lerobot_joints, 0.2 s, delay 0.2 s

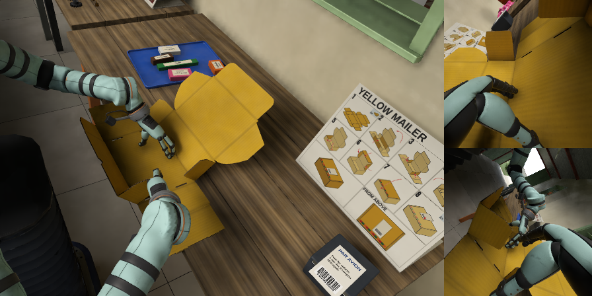R joints 13 60 -11 121 113 -59 -50, 416 -201 103, 37 29 -88, 3 94 33, 81, tips 13 -11 103, 18 88 104, 4 90 106. L joints 41 29 -41 102 63 -75 23, 487 31 12, 4 -4 -100, -60 80 -5, 81, tips 12 14 100, 18 -89 104, 3 -90 105. Torso joints 218. Base. Camera 226 -663 776, 42 57 -70, 87 -49 12
{"right_j1.pos": 13.2, "right_j2.pos": 60.5, "right_j3.pos": -11.5, "right_j4.pos": 121.3, "right_j5.pos": 113.0, "right_j6.pos": -58.9, "right_j7.pos": -49.9, "right_grip.pos": 100, "right_thumb_x.pos": 12.9, "right_thumb_y.pos": -10.5, "right_thumb_z.pos": 103.3, "right_index_x.pos": 17.7, "right_index_y.pos": 88.4, "right_index_z.pos": 104.5, "right_middle_x.pos": 3.8, "right_middle_y.pos": 89.6, "right_middle_z.pos": 105.5, "left_j1.pos": 41.5, "left_j2.pos": 29.5, "left_j3.pos": -40.9, "left_j4.pos": 101.8, "left_j5.pos": 63.4, "left_j6.pos": -74.6, "left_j7.pos": 23.2, "left_grip.pos": 100, "left_thumb_x.pos": 12.3, "left_thumb_y.pos": 14.4, "left_thumb_z.pos": 100.2, "left_index_x.pos": 17.8, "left_index_y.pos": -89.3, "left_index_z.pos": 104.2, "left_middle_x.pos": 3.5, "left_middle_y.pos": -90.1, "left_middle_z.pos": 105.2, "t1.pos": 218.4, "forward.pos": 0.0, "left.pos": 0.0, "turn_left.pos": 0.0}

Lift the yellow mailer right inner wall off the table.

{"right_j1.pos": -7.8, "right_j2.pos": 57.6, "right_j3.pos": 4.4, "right_j4.pos": 120.0, "right_j5.pos": 120.1, "right_j6.pos": -62.7, "right_j7.pos": -82.8, "right_grip.pos": 100, "right_thumb_x.pos": 12.9, "right_thumb_y.pos": -10.0, "right_thumb_z.pos": 103.7, "right_index_x.pos": 17.8, "right_index_y.pos": 89.0, "right_index_z.pos": 104.3, "right_middle_x.pos": 3.8, "right_middle_y.pos": 90.0, "right_middle_z.pos": 105.5, "left_j1.pos": 41.9, "left_j2.pos": 29.1, "left_j3.pos": -41.6, "left_j4.pos": 100.4, "left_j5.pos": 64.2, "left_j6.pos": -75.3, "left_j7.pos": 22.9, "left_grip.pos": 95, "left_thumb_x.pos": 10.6, "left_thumb_y.pos": 14.1, "left_thumb_z.pos": 100.2, "left_index_x.pos": 17.8, "left_index_y.pos": -89.0, "left_index_z.pos": 104.3, "left_middle_x.pos": 6.5, "left_middle_y.pos": -82.2, "left_middle_z.pos": 107.9, "t1.pos": 218.0, "forward.pos": 0.2, "left.pos": 0.0, "turn_left.pos": 0.0}
